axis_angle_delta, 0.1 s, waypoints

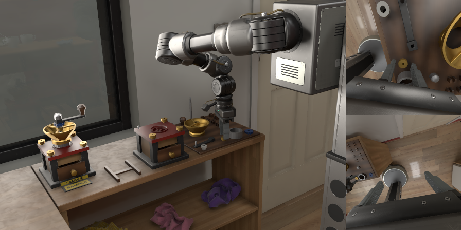R 454 -282 368, 0 0 -100, 0 -100 0, 110. L 383 171 36, 0 0 -100, 94 -35 0, 40. Base. Camera -781 1090 674, 81 -47 -35, -52 -85 -5

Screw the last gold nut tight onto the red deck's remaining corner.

right position: 0.0 0.0 0.0
left position: 0.0 0.0 -1.4; rotation: 0.14 -0.83 -0.54 0.1
base: 0.0 0.0 0.0
